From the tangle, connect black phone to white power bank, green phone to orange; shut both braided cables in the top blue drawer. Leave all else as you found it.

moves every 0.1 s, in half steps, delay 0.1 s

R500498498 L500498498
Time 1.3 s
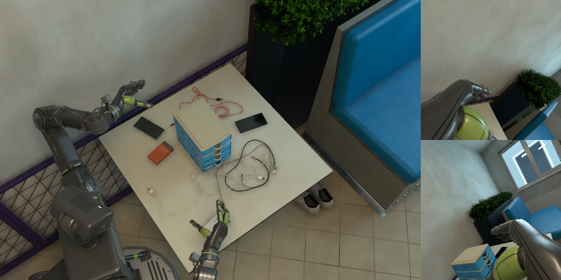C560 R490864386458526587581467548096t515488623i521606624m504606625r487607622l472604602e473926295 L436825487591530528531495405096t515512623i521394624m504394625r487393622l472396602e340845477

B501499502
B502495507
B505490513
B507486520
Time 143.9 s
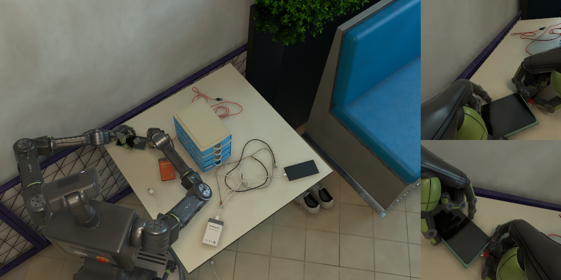C560 R421954509475597497487500599000t518535606i523555608m507545563r490543556l478542551e481916424 L400949511542590492480501402047t518496624i515414625m506455563r490457556l478458551e304889465

R498500502500500506500
R500500502500500504500
R500500502500500504500
R500500502500502502500
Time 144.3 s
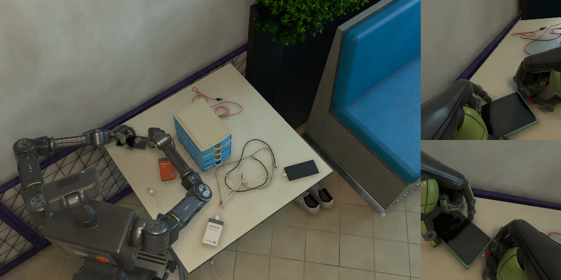C560 R421954509472596497487500599001t517534607i519556608m507545563r490543556l478542551e481917424 L400949511542590493481501402047t518496624i515414625m506455563r490457556l478458551e304889465

R500500500500510502500t504512494i502490494
R500500496500520502500
R500500496500524500500
R498498496498524500500
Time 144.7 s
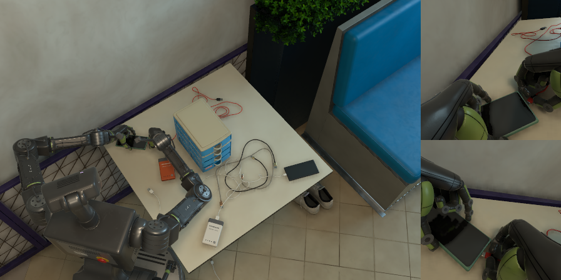C560 R421954509470595499494499600001t517534607i519556608m507545563r490543556l478542551e481918423 L400949511542590493481501402047t518496624i515414625m506455563r490457556l478458551e304889465

R498498494500524500500
R496500494500522500500
R494500494500516500500
R494498496500508500500
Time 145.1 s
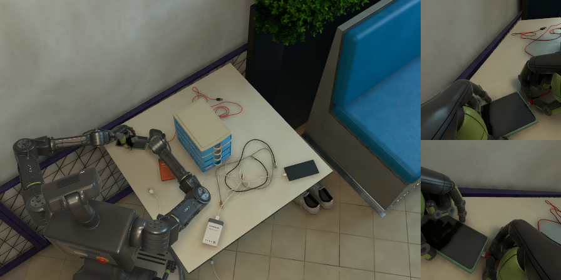C560 R421955509470595503509500600001t517534607i519556608m507545563r490543556l478542551e480920422 L400949511542590493481501402047t518496624i515414625m506455563r490457556l478458551e304889465

R492498496500504500500
R490500496500504500500
R490500496500500500500 Lt494490500
R490500498500496500500
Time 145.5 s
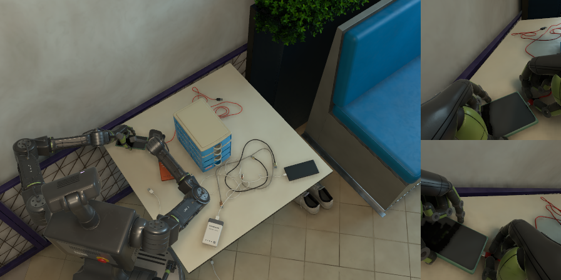C560 R420955508471595505516500599001t517534607i519556608m507545563r490543556l478542551e479921422 L400949511542590493481501402047t518496624i515414625m506455563r490457556l478458551e304889465

hold
hold
R490498498500502500500t505514492i503488492 Lt495486500i503518499m500501501
R490498498500506500500t505519488i504484488 Lt496474498i504530496r500500501l501500501
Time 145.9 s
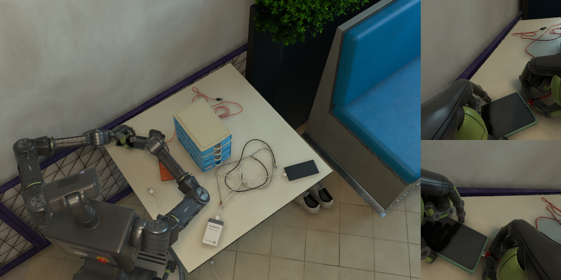C560 R420955508471595504514500599001t517534607i519556608m507545563r490543556l478542551e479921422 L400949511542590493481501402047t518496624i514414625m506455563r490457556l478458551e304889465

R488500498500506502500t505520488i504483488 L504512492t497464495i505538492
R488500498500506502500t505521488i504482488
R486498498500506500500 L508512492t496463494i503538491
R482500500 Li503538491m500499499r500500499l500500499
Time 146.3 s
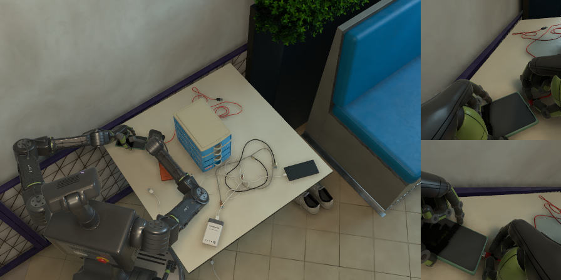C560 R420955508471595506519500598001t516534606i519556608m507545563r490543556l478542551e478921422 L400949511542591493481501402045t518496624i516416626m506456563r490457557l479458552e304889465

R482500500 L510512492t497463494
R482500500500500502500 L510512492
R480500500500498502500 L512512492
R478500500500494500500 Lt501461494i505537491
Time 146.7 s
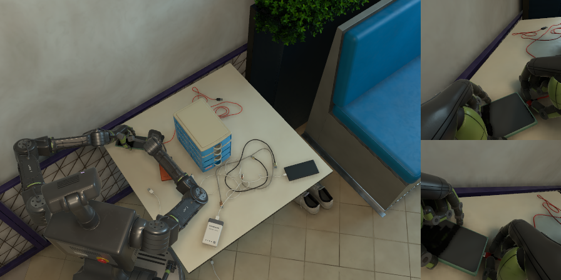C560 R420954508471596506521500598001t516535607i519556609m507545563r490543556l478542551e477922422 L400949511542591493482501402046t517496624i514416625m506455563r490457556l478458551e304889465

L512514490
R482500500500500502500t507520488i504481487 L512514490
R484500498500504502500 L512514490
R482500498 L514514490
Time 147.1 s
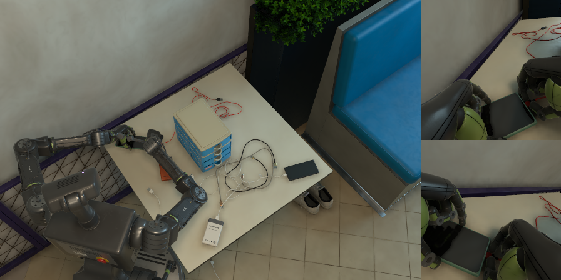C560 R418954509471596506519500598001t515535606i519556609m507545563r490543556l478542551e476921423 L400949511542591493481501402046t516496624i513416625m506455563r490457556l478458551e305889465

hold
R482500500500500502500
Rt508520488
hold
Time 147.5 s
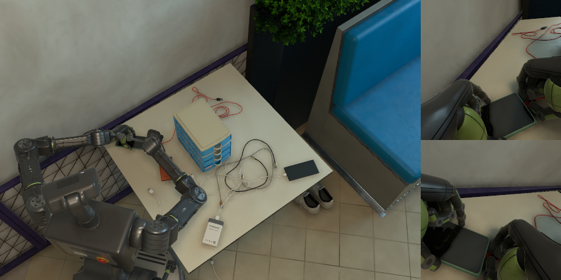C560 R418954509471596506522500598001t515535606i519556609m507545563r490543556l478542551e476922423 L400949511541591493481501402046t516496624i513416625m506455563r490457556l478458551e305889466

R484500498 L512514490
R488500498 L510514490
R494500498 L506514492
R500500496 L502514492
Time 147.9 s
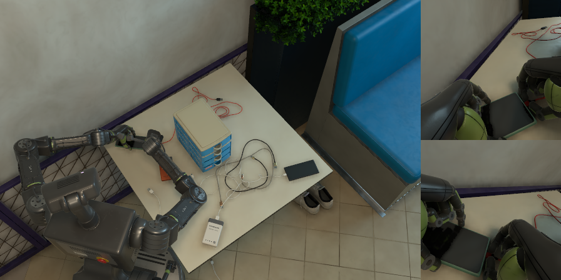C560 R418954509471595506522500598001t516535606i519556609m507545563r490543556l478542551e476922423 L400949511541591493481501402046t516496624i513416625m506455563r490457556l478458551e305889465

R504500496 L500514492
R504500498 L500512492
R506500498 L500512492
L500512494
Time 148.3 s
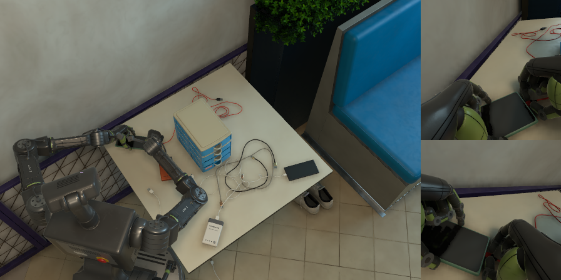C560 R419954508470595506521500598001t517534607i519556609m507545563r490543556l478542551e477922422 L400949511542590493481502402046t518496624i514416625m506455563r490457556l478458551e304889465

hold
hold
R502500498t503511494i501490494 L500504496t499480499i502519498
R500500498t499500500i500499500 L500500496t499500500i500501500
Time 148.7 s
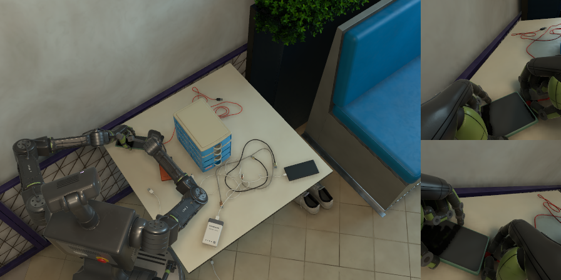C560 R419954508470595506521500598001t518534607i519555609m507545563r490543556l478542551e477922422 L400949511542590493480502402046t518496624i514416625m506455563r490457556l478458551e304890465

R498500498t500498500i501502500 L502498498t500502500i500498500
Rt500496500i500505500 Lt500504500i500496500
Rt500491501i499512500m500499503r500499502l500499501 Lt499509500i500489500m500501503r500501502l500501501
Rt500494500i499512499m500499507r500497503l501498505 L500498496t498512500i501486500m500501506r500503503l501502505
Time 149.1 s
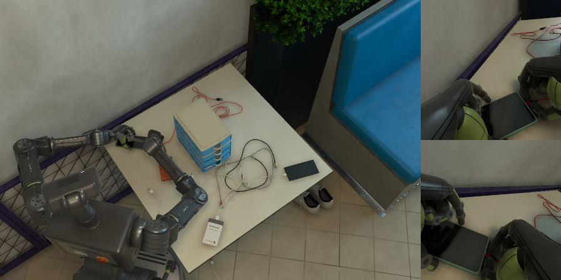C560 R419955508471595506521500598004t518532607i519557609m507545563r490543556l478542551e477922422 L400949511542591493480502402050t518499624i514413625m506455563r490457556l478458551e304889465

Rt500498499i499506499m500498507r500499505l500499503 Lt497511499i501490500r500502506l500501504
Rt500502499m499499507r500499503l501498505 Lt497504499m500500506r500501504l501502504
Rm499500505r500500502l501499504 Lt498497501i500501500m500500505r500500503l500501504
Ri500499500r500500502 Lt499495501m500501505r500500502l501501504
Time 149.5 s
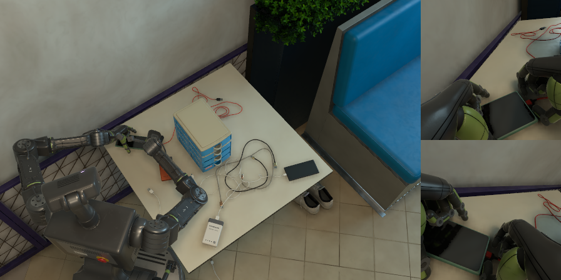C560 R419955508471595506521500598013t518527607i518567608m507543570r490541560l478540555e477922422 L400949511542591493480502402068t516511623i515400625m506456568r490460560l478460555e304890465

Rr500500502 Lt500496501r500500502l500499503
R502494498r500500502l500500502 L500494500r500500502l501500502
R504482496m500500501r500500502 L500480500t500497500m500500501r500500502l500500501
R506468494r500500502e512484506 L500464500t500499500r500500502
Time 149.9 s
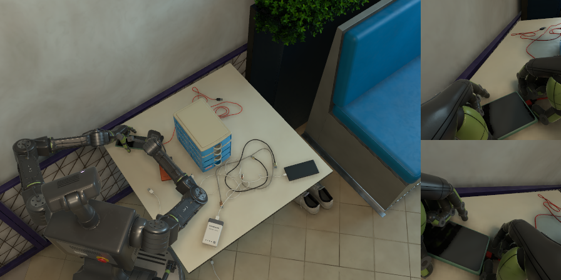C560 R419955508471595506521500598011t518528607i518566608m506543574r490541562l479539558e477922422 L400949511542591493480502402063t515507624i515401625m506457574r490460563l479461559e304889465

R516458482r500500502 L494448500r500500502
R528454468 L490436504e488462500
R534448460502498500500r500499501 L492430508502500502500e492456502
R534444454502496502500 L496426510502498504500
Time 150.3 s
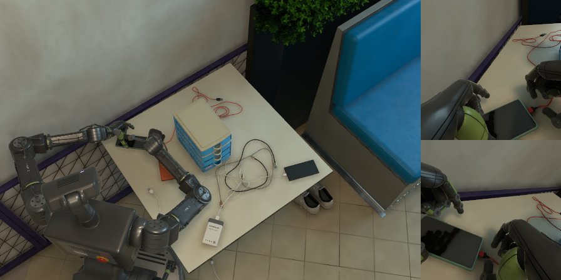C560 R421948506471595506521500598011t518528607i518566608m506543574r490541565l478539560e482919421 L399941511542591494480502402062t515506624i515401625m506457574r490460566l478461560e301884465

R534436448502492506500 L506418510504498506500
R532428444502490508500 L516410512506498510500
R532424442502490508500 L526406514508496514500
R532422442504488508500 L530402518510494516500e548444520
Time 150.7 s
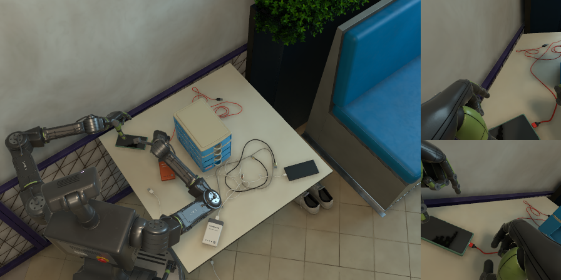C560 R428935496468594507518499598011t518528607i518566608m506543574r490540566l479539560e492916416 L398925514539592496481504402062t515506624i515401625m506457574r490460566l478461560e303875466

R532420442504488508500 L532400518510494518500e556436518
R530420440502488510500 L532400516510494518500e560436514
R530420440502488510500 L532402516510494518500e562440510
R530420440504488508500 L532400518510494516500e564442506
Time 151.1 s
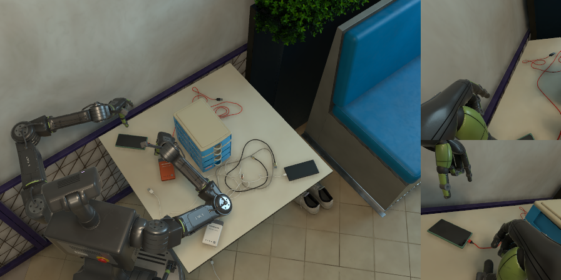C560 R435919484462592507510497599011t518528607i518566608m506543574r490540566l479539560e502911409 L404904518527596504484508402062t515506624i515401625m506457574r490460566l478461560e314862470

R530420442504488508500 L532402518510496516500e568444502
R528422442502488510500 L528410516510496516500e562448496
R528420440502488510500 L516442508508496510500
R526424444504490508500 L504478502504498504500
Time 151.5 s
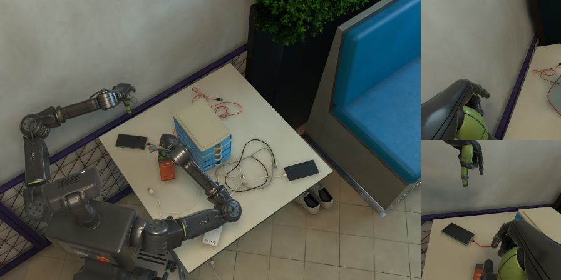C560 R442900470454589506501494600011t518528607i518566608m506543574r490540566l479539560e511904401 L411882523513598513487514402062t515506624i515401625m506457574r490460566l478461560e328850470

R514452466502494504500
R504482488500496502500
hold
L498498498
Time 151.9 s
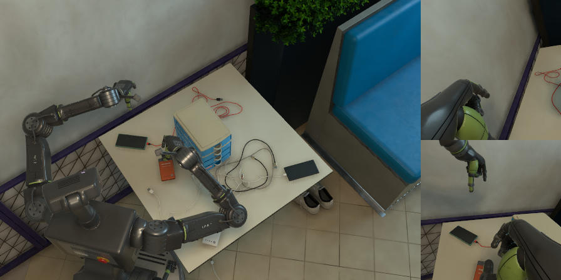C560 R445890462451587505496492600011t518528607i518566608m506543574r490540566l479539560e515899396 L412879523511598514487516402062t515506624i515401625m506457574r490460566l478461560e330849470

hold
hold
R496498498 L496496498
R496498500 L496496498
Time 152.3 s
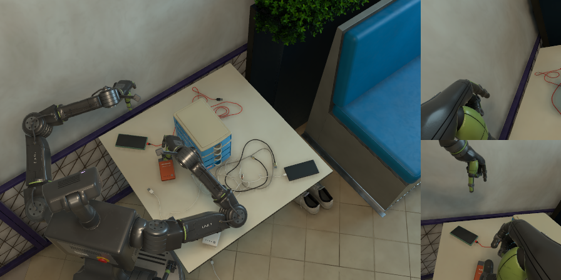C560 R446890462451587505496492600011t518528607i518566608m506543574r490540566l479539560e515899396 L412879523511598514487516402062t515506624i515401625m506457574r490460566l478461560e330849470

R496498500
hold
hold
hold
B501500495
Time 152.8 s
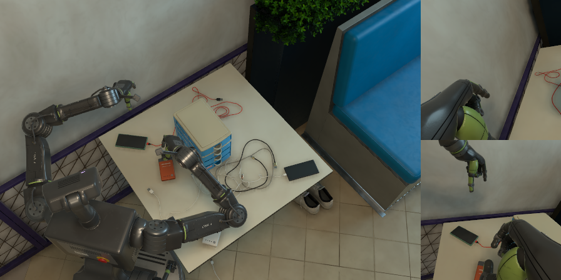C560 R445890462451587505496493600011t518528607i518566608m506543574r490540566l479539560e515899396 L412879523511598514487516402062t515506624i515401625m506457574r490460566l478461560e330848470

B504501485
L498498498 B507501473
B510501461
B512502451
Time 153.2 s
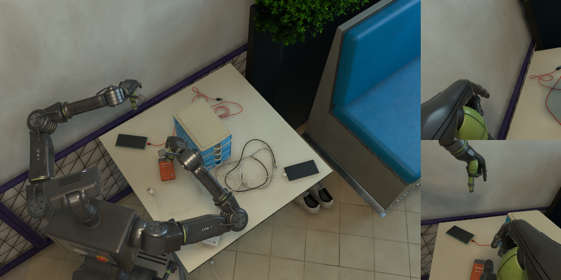C560 R449890461451587507500492600011t518528607i518566608m506543574r490540566l479539560e516899393 L418879524512598514483516403062t515506624i515401625m506457574r490460566l478461560e334848474

B515502442
B517502435
B518502429
B519502424
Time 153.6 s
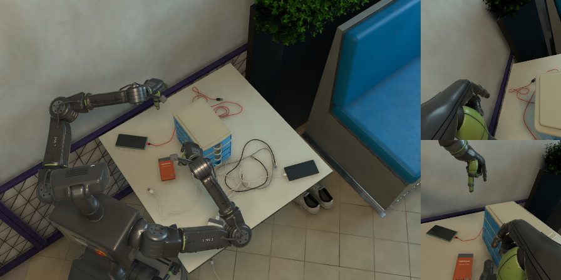C560 R464890456453587515517492598011t518528607i518566608m506543574r490540566l479539560e519899377 L444879523514598512467516407062t515506624i515401625m506457574r490460566l478461560e353848488

B520502421
B520502421
B520502422
B519502425
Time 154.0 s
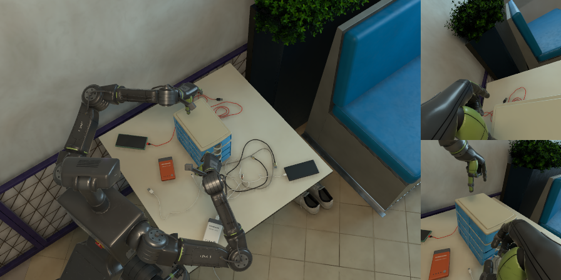C560 R486890443458587527542493591011t518528607i518566608m506543574r490540566l479539560e518899356 L483879513516598508444516418062t515506624i515401625m506457574r490460566l478461560e382848502

B518502430
B516501437
B514501445
B512502454
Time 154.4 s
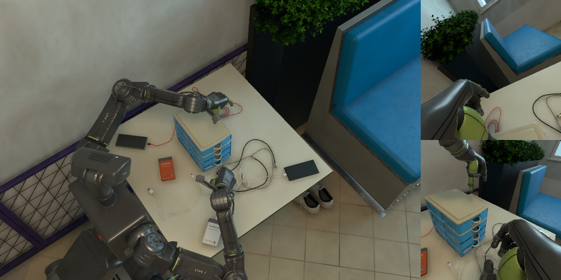C560 R500890430464587534559493580011t518528607i518566608m506543574r490540566l479539560e513899337 L511879499518598504429516431062t515506624i515401625m506457574r490460566l478461560e411848508

B509502464
B506501475
B503500488
hold
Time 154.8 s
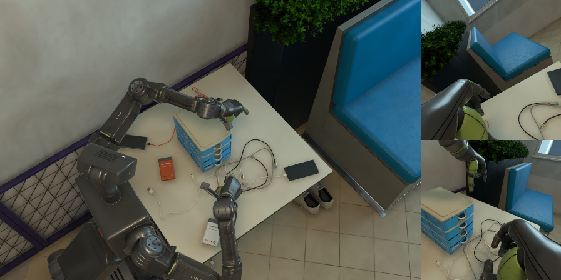C560 R505890422468587538567492574011t518528607i518566608m506543574r490540566l479539560e509899327 L523879490518598503423516439062t515506624i515401625m506457574r490460566l478461560e427848509

hold
hold
hold
hold
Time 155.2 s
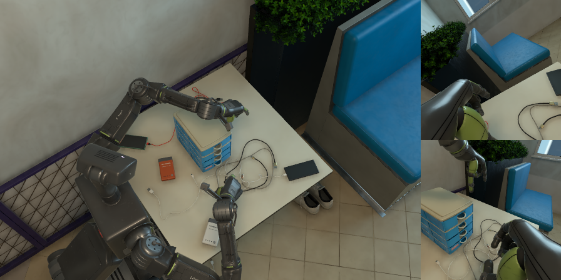C560 R505890422468587538567492574011t518528607i518566608m506543574r490540566l479539560e509899327 L523879490518598503423516439062t515506624i515401625m506457574r490460566l478461560e427848509

hold
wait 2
Lt500501500i500498500
Lt500503499i500496499
Lt500505499i500495499
